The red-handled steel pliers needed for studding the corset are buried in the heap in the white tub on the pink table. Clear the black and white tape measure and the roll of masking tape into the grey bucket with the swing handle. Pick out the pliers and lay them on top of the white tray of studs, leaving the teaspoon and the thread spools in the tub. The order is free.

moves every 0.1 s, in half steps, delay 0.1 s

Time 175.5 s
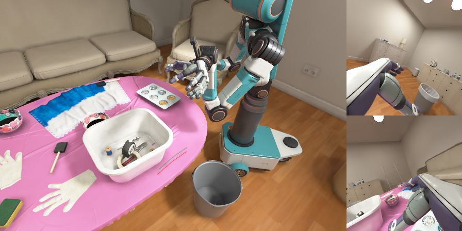C541 R509634507455537418412464531093t515490622i521603619m504605623r487605619l472601598e618649580 L511579385421535450456524587093t515510622i521397619m504395623r487394619l472398598e562647439

hold
R500490500 L497496500497502498500t500496500i500503501m500504500r500504500l500502501
R500476500 L493492500492506494500t500493500i500506502m500507500r500507500l500505503e505500472
R500464500 L488494499489510492500t500490500i500509503m500510500r500510500l500507504e516502447
R503456500 L484498501487514488500t500489500i500510503m500511500r500511500l500506503e523504445
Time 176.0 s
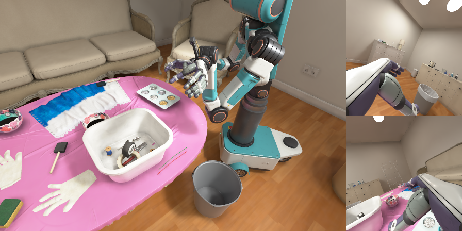C541 R509630507455537418412464531093t515490622i521603619m504605623r487605619l472601598e616649581 L510578385420536452461530587086t515503622i521402621m504402623r488401620l472403601e564648433

R502458501 L478502504482516484500t500489500i500511502m500511500r500511500l501507503e527506455
R500462500 L473506503478518482500t500489500i500511501m500511500r500511500l501508503e529510474
R500474500 L470510503477520481500t500496500i500502500m500501500r500504500l500505502e531510481
R500488500 L471510506476522482500t501485499i500507501m500503500r500504500l500505502e534508470
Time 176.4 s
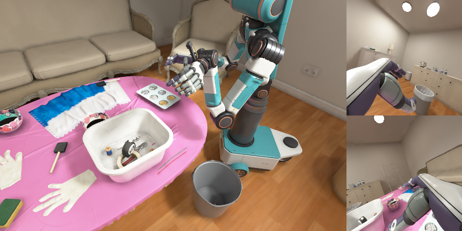C541 R509622507456537418412464531093t515490622i521603619m504605623r487605619l472601598e612648582 L504580386419540457478548585062t515491622i521414623m504413623r488414620l472412604e570649426

L473510507476522482500t500503500i500502500m500502500r500501500l500501500e536504460
L473512507477520481500t500501500m500504500r500502500l500503501e534500456
L475510507478520482500t499504500i500497500m500501500
L477512508478520482500t500488498i500505500m500504499
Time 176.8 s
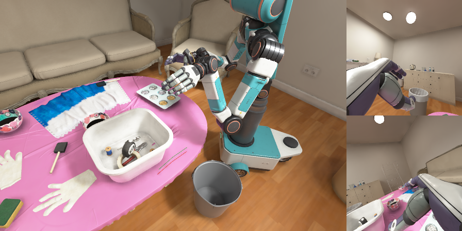C541 R509622507456537418412464531093t515490622i521603619m504605623r487605619l472601598e612648582 L497583388418544462499564577060t515490622i521416623m504415623r488415620l472415605e577650416

L480512510476522482500t500500499i500501500m500501500
L483510510476522482500t500498500i499500500m500501500
L485508511476520482500t500505501i500498500
L483510513476520482500i500499500
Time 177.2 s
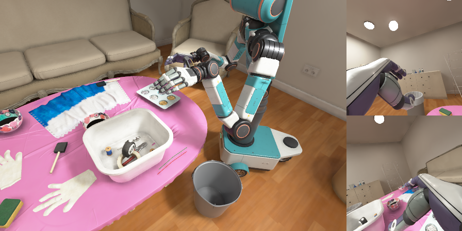C541 R509622507456537418412464531093t515490622i521603619m504605623r487605619l472601598e612648582 L493585391419548467520576562055t515487622i521416623m504417623r488415620l472415606e585647406

L485510511477522481500
L485510511477522481500e530470441
L486510512476520482500e528468444
L486512512476520482500e523466448
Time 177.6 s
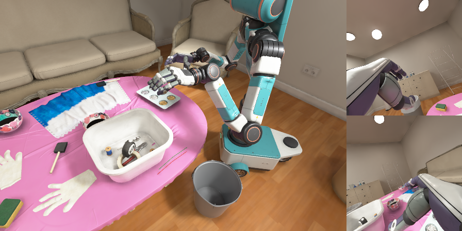C541 R509622507455537418412464531093t515490622i521603619m504605623r487605619l472601598e612648582 L490588393421553470537581545057t515488622i521417623m504417623r488415620l472415606e589643396

L485512511477520484500e520464448
L486510512477520484500e517460448
L485510514476522482500e513454451
L485510514476522482500
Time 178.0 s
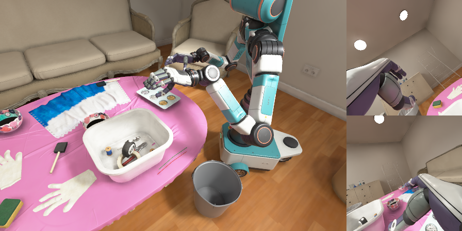C541 R509622507456537418412464531093t515490622i521603619m504605623r487605619l472601598e612648582 L487591396424558471553581522057t515488622i521417623m504417623r488415620l472415606e594635385

L486512512477520481500
L485512514477520481500
L485512514476520482500
L485510514476520482500
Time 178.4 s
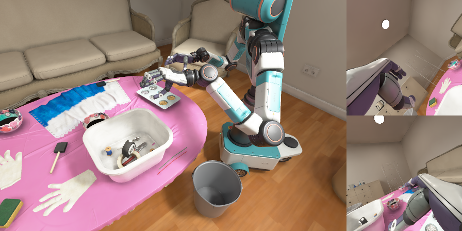C541 R509622507455537418412464531093t515490622i521603619m504605623r487605619l472601598e612648582 L483594399428563471566575498057t515488622i521417623m504417623r488415620l472415606e595624375

L485510514477520481500
L485510514477520481500
L483512513478520482500
L483514510480518483500
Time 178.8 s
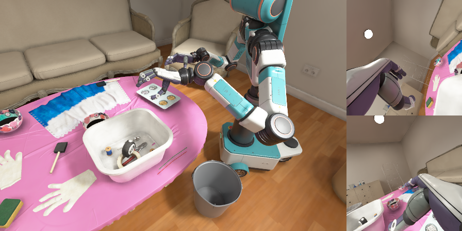C541 R509622507455537418412464531093t515490622i521603619m504605623r487605619l472601598e612648582 L479597402433568470575560472057t515488622i521417623m504417623r488415620l472415606e593606365

L480516508483516486500
L474518506485514487500
L470520501488510489500
L469520495492506494500
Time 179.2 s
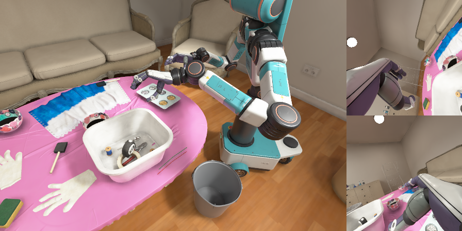C541 R509622507455537418412464532093t515490622i521603619m504605623r487605619l472601598e612648582 L474602404437571468577548457057t515488622i521417623m504417623r488415620l472415606e588592361

L477516494e483480500
L488508496
L500500497
hold
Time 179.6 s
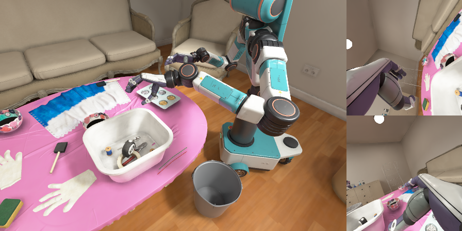C541 R509622507455537418412464531093t515490622i521603619m504605623r487605619l472601598e612648582 L470604403438571468577547456057t515488622i521417623m504417623r488415620l472415606e586590361

hold
hold
hold
R502498501
R502498504 L499498504
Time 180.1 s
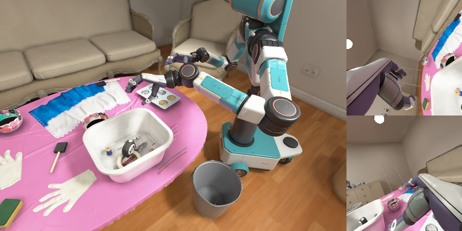C541 R509622506456537418412464531093t515490622i521603619m504605623r487605619l472601598e612648582 L471604402438571468577547456057t515488622i521417623m504417623r488415620l472415606e587590361

hold
R503498500 L504498501
L503498500
R500498500
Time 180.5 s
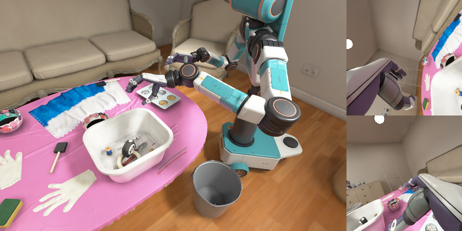C541 R509622507456537418412464531093t515490622i521603619m504605623r487605619l472601598e613648582 L471604402438571468577547456057t515488622i521417623m504417623r488415620l472415606e587590361

R499500502 L498500503
R499510502e505516489 L499510502501500498500e496516502
R499526502e508536479 L497528500e496538502
R500542500500500497500e510552475 L498544499500500497500e496558505
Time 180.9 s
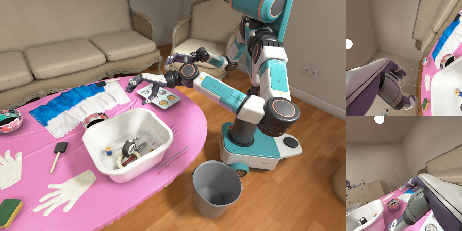C541 R509624507455537418412464532093t515490622i521603619m504605623r487605619l472601598e614652580 L471606403438572468577547456057t515488622i521417623m504417623r488415620l472415606e586594361

R501550498e512556474 L500550500e498570506
R501550498e512554477 L503550500e501570506
R501546498e508550481 L501546498e501566506
R500540500e505548486 L500540500e499562504
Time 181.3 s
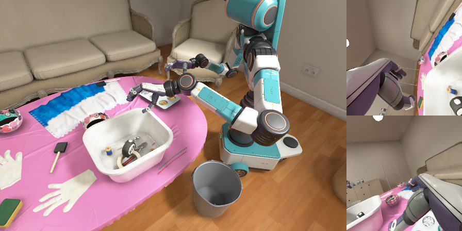C541 R509635507456537418412465532093t515490622i521603619m504605623r487605619l472601598e616663575 L470617403439572468577546456057t515488622i521417623m504417623r488415620l472415606e586609363

R500538500e503548485 L500538500e498560506
R501538498e505546486 L502540501e500562507
R502536501e505544486 L503536500e500560507
R502534501e503544485 L503532500e498560506
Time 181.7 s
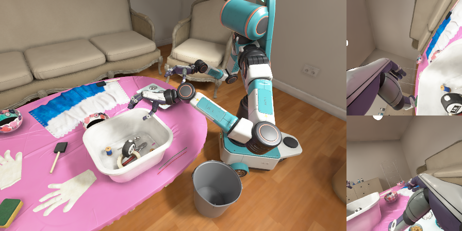C541 R509644507456537418412465531093t515490622i521603619m504605623r487605619l472601598e617674572 L470627403439572468577546456057t515488622i521417623m504417623r488415620l472415606e586623364

R503532500e502546484 L503530500e497560508
R501524498500500503500e497546483 L500522500499500502500e495556506
Re496532482 L501506498500500503500e495542506
Le499520504
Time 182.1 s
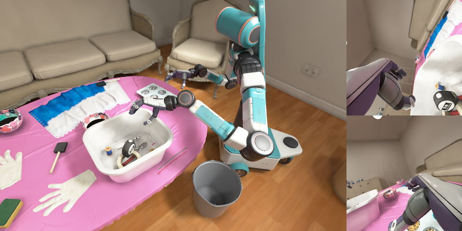C541 R509651507455537419412464532093t515490622i521603619m504605623r487605619l472601598e617683568 L470633403438572468577546455057t515488622i521417623m504417623r488415620l472415606e585635366

hold
R500500500
hold
hold
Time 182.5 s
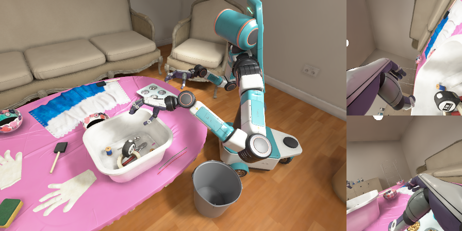C541 R509650507455537419412463532093t515490622i521603619m504605623r487605619l472601598e617683568 L471632403438572468577547456057t515488622i521417623m504417623r488415620l472415606e585635366

R496488492 L493498507497500498500
R488470479 L480498510495498494500
R483454466 L473514507494498491500
R477442456e423514449 L469538505495498489500
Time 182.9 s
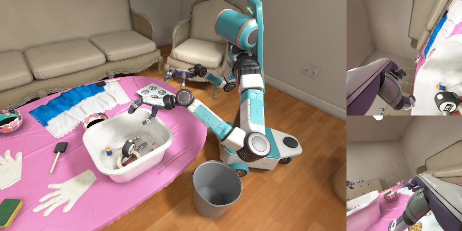C541 R508647505455537419412463532093t515490622i521603619m504605623r487605619l472601598e613684565 L469632404440572466578544455057t515488622i521417623m504417623r488415620l472415606e581631365

R473434448e396504470 L470552501496498492500
R471428445e377490490 L476556495499498494500
R471430447e376478497 L481554492
R478434452e385468499 L488546489
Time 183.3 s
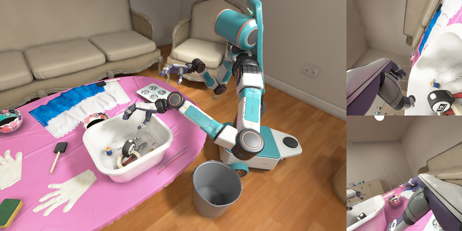C541 R501631492455537419412464532093t515490622i521603619m504605623r487605619l472601598e584684557 L462644403446575463582538456057t515488622i521417623m504417623r488415620l472415606e576631366

R479444460e397464502 L489540492
R480452466e410460509 L489532495
R483460473e425460512 L494518498
R488466479e440464511 L498506499
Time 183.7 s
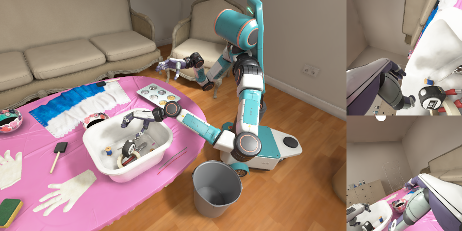C541 R496619483455537419412464532093t515490622i521603619m504605623r487605619l472601598e564675559 L460652402445575464581538456057t515488622i521417623m504417623r488416620l472415606e576635367

R492480487e464476509
hold
hold
R501500498 L503498500
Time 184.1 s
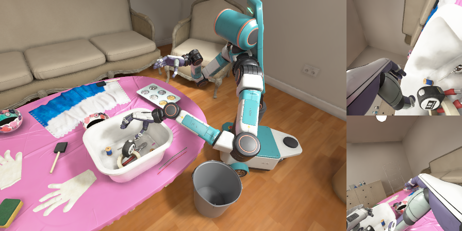C541 R494615481455537419412464532093t515490622i521603619m504605623r487605619l472601598e559672560 L459652402445575463581538456057t515488622i521417623m504417623r488415620l472415606e576635367

hold
hold
hold
L501498498
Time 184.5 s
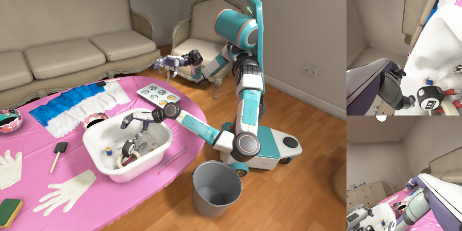C541 R495616481455537419413464532093t515490622i521603619m504605623r487605619l472601598e559672560 L460652402445575464581538456057t515488622i521417623m504417623r488415620l472415606e576635367

R503500500 L502498497
R503498500
R501498498 L501498498
hold
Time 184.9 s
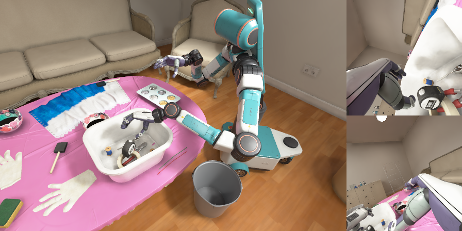C541 R495616481455537419412464532093t515490622i521603619m504605623r487605619l472601598e559672559 L460652402445575463581538456057t515488622i521417623m504417623r488415620l472415606e576635367

hold
L500500497502500494500
L495504494504498488500
L491506491504498484500
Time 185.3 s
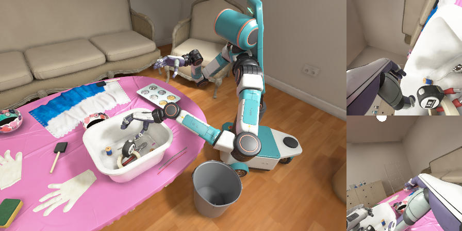C541 R495616480455537419412464532093t515490622i521603619m504605623r487605619l472601598e559672559 L460652401447577464582536456057t515488622i521417623m504417623r488416620l472415606e576634367

L491510489508498479500
L491512486510496475500
L488516482510496473500
L488520482510496473500
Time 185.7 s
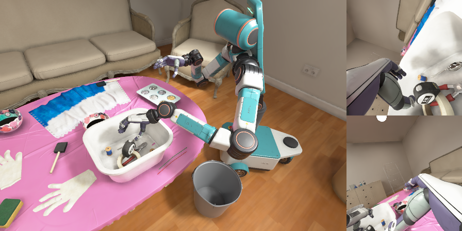C541 R495616481455537419412464532093t515490622i521603619m504605623r487605619l472601598e559672559 L458656398463587468589523460057t515488622i521417623m504417623r488416620l472415606e568630367

L487522483510496475500
L492530484509498477500
L492538487508498481500
L492540494504498491500
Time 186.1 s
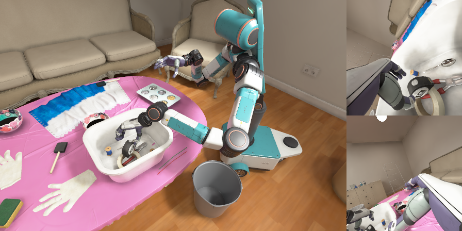C541 R495616480455537418412464532093t515490622i521603619m504605623r487605619l472601598e559672559 L456662394481595474593509464057t515488622i521417623m504417623r488416620l472415606e563632370

L494538498501500496500
L497532498
L500524497
L501512498
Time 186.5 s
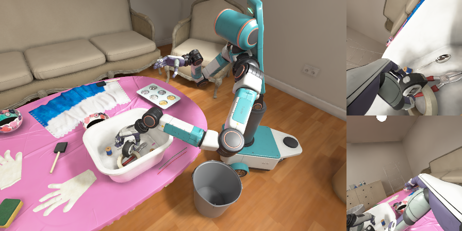C541 R495616481455537419412464532093t515490622i521603619m504605623r487605619l472601598e559672559 L455670394485596475593506464057t515488622i521417623m504417623r488415620l472415606e562635372

hold
L503498500
hold
L501498498t500498500m500502500r500501500l500502500
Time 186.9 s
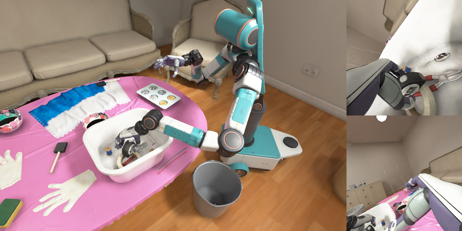C541 R495616481455537419412464532093t515490622i521603619m504605623r487605619l472601598e559672559 L455671394484595475593506464057t515488622i521417623m504417623r488415620l472415606e562635372

Lt500495500i500503500m500505500r500505500l500505501
Lt500495500l500503501
Lm500505500r500505500l500499500
Li500502500m500505500r500505500l500501500
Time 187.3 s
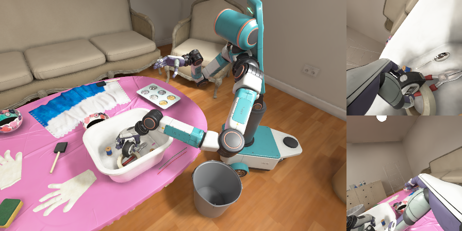C541 R495616481455537419412464532093t515490622i521603619m504605623r487605619l472601598e559672559 L455671393484595475593506464050t515485622i521419623m504421623r488419620l472419606e562635372

Lt500499500i500502500m500505500r500505500l501504501
Lt500498500i500502500m500505500r500505500l500503501
R500500500 L500500500t500498500i500502500m500505500r500506500l500501500
L501498498t500497500i500502500m500505500r500506500l500503501
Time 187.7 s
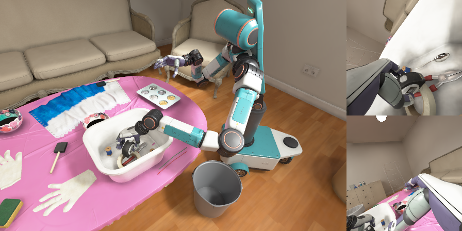C541 R495616481455537419412464532093t515490622i521603619m504605623r487605619l472601598e560672559 L455671394484595475593506464043t515482622i521421623m504427623r488426620l472421607e562635372

Lt500497500i500502500m500505500r500506500l500505501
R501498498 Lt500495500i500504500m500505500r500506500
Lt500495500i500507500m500501500r500506500l500506500
Lt499495500i500508500m500499500r500506500
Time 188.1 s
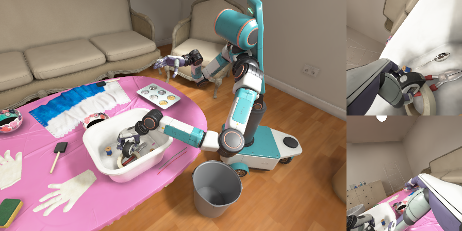C541 R495616481455537419412464532093t515490622i521603619m504605623r487605619l472601598e559672559 L455671393484595475593506464037t516479622i521423623m504432623r488432620l472425608e562635372

R500500503 Lt499499500i500508500r500501500l500504500
Li500508500l500506500
Li500507499l500506500
Lt501492498i500505499m500502499r500503499l500506500
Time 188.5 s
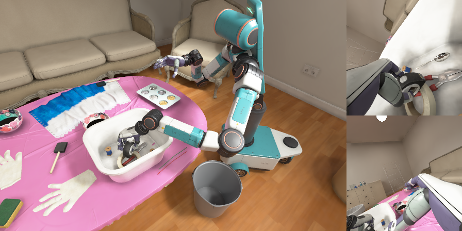C541 R495616481455537419412464532093t515490622i521603619m504605623r487605619l472601598e559672559 L455671394484595475593506464031t515478623i521433623m504431623r487434620l472432608e562635372

L500500500t502478493i500510497m500506498r500504499
Lt504467487i499516496m500509497r500505499
Lt504465486i499519495m500509497r501506498
R501498498 L502496501
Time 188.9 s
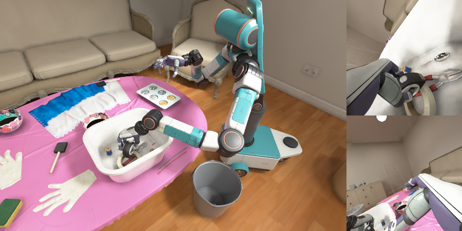C541 R495616481455537419412464532093t515490622i521603619m504605623r487605619l472601598e559672559 L455672393484595475593506464027t515475622i521433623m504434622r487435620l472437608e562635372

L502484501t503468487i500521494
R500498500 L503470500500498500500
R502498501 L503450500500496503500r500504499
R502498501 L507436497499496504500
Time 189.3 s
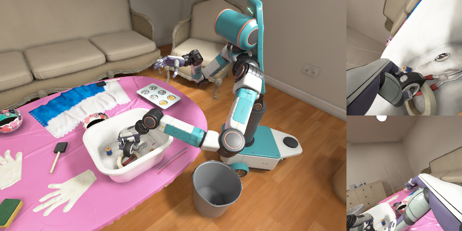C541 R495616480455537419412464532093t515490622i521603619m504605623r487605619l472601598e559672559 L456669393485595475593506465026t517475622i521433623m504434622r488436619l472437608e562634371

L519424491500496507500
L527420483499494509500
L527440480499492509500
L523464482500494507500
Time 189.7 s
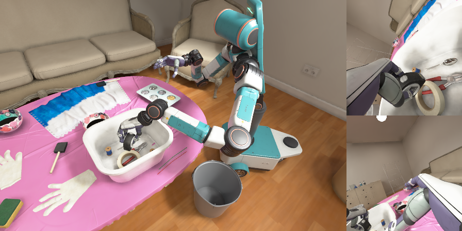C541 R495615481455537419412464532093t515490622i521603619m504605623r487605619l472601598e559672559 L459652391480594473594511469026t516475622i522434623m504434622r488436619l472437608e567625366

L521474481498496506500
L521472481497494508500t501467486r500505499e534434477
L520470482497494508500e535390476
L521470485497496508500
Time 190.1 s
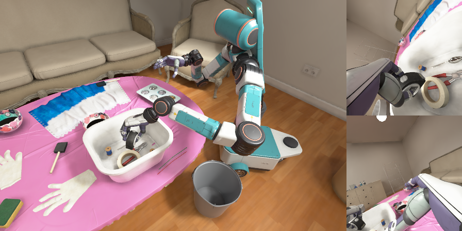C541 R495616481455537419412464532093t515490622i521603619m504605623r487605619l472601598e559672559 L463647387477593471595515472026t516475622i522434623m504434622r487436620l472437608e573616362

L526472484497496510500
L536474477496494512500
L543472464495490514500r501506498e545408513
R500500500 L548474461494488515500e553436511
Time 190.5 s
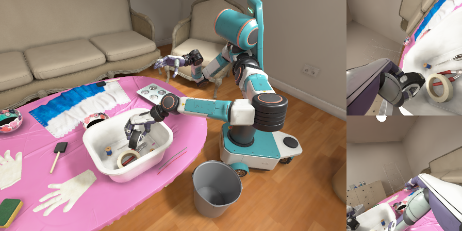C541 R495616481455537419413464532093t515490622i521603619m504605623r487605619l472601598e560672559 L470641382470589467594523476026t516475622i522434623m504434622r487436620l472437608e582579362

R500498500 L565474451492484521500e573458508
L580480440490482525500
L589492441487480525500
L590510447487476525500
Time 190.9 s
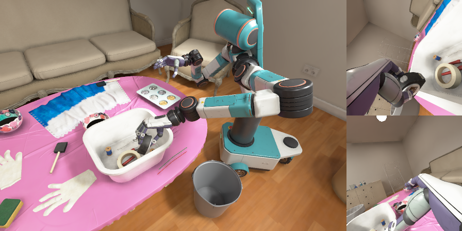C541 R495615481455537418412464532093t515490622i521603619m504605623r487605619l472601598e559672559 L482636372461582459592536484026t516475622i522434623m504434622r488436620l472437608e596573363

L588528453490476520500
L582546458494478515500
L569564459497480510500
L559574459502480504500
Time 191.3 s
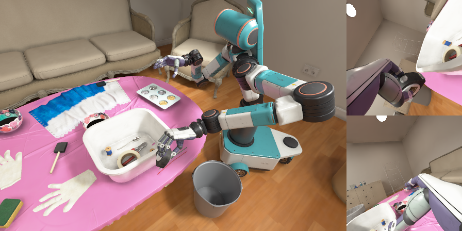C541 R495616481455537418412464532093t515490622i521603619m504605623r487605619l472601598e559672559 L501642360456572446587550496026t516475622i522434623m504434622r488436620l472437608e612577364

L551582460506482499500
L545586461508484496500
L540588462512486494500t500467486
L536590464516486492500
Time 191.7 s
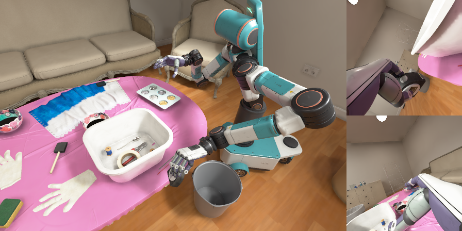C541 R495616481455537419412464532093t515490622i521603619m504605623r487605619l472601598e559672559 L513660351463574444586551510026t516475622i522434623m504434622r488436620l472437608e612583363

L536590467517486490500
L538590471518486488500
L542590476521484488500
L546586484525484489500
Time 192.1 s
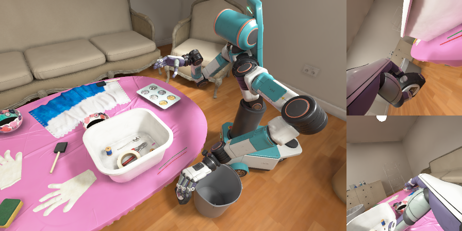C541 R495616481455537419412464532093t515490622i521603619m504605623r487605619l472601598e559672559 L523684343476584452587541527026t515475622i522434623m504434622r488436620l472437608e605590360

L549576501528484488500
R499500502 L554562517529482487500
L559542538531482485500
R502498501 L562522554529484487500
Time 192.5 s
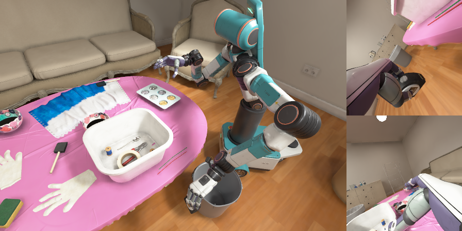C541 R495616481455537419412464532093t515490622i521603619m504605623r487605619l472601598e559672559 L533699344488593467586527543026t515475622i522434623m504434622r488436620l472437608e602591359

L564504568528484488500
L564496578528486488500
L562494582525488489500
L561498583523488489500
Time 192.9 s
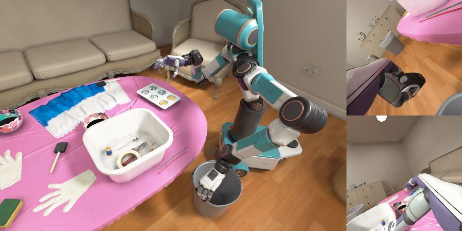C541 R495616481455537419412464532093t515490622i521603619m504605623r487605619l472601598e559672559 L547703359500599487582507557026t515475622i522434623m504434622r488436620l472437608e606587361

L558512584520488490500
L551526579517490493500
R500500500 L539546565515492493500
L528558547511494495500
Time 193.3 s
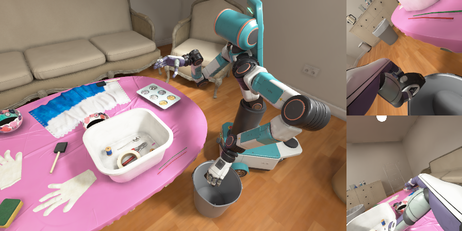C541 R495616481455537419412464532093t515490622i521603619m504605623r487605619l472601598e559672559 L561706377507600503576493564026t515475622i522434623m504434622r488435620l472437608e606587361

L516562529507496497500e431554490
L510560517504498498500e427554495
L506554509e442548498
L504540505e460538501
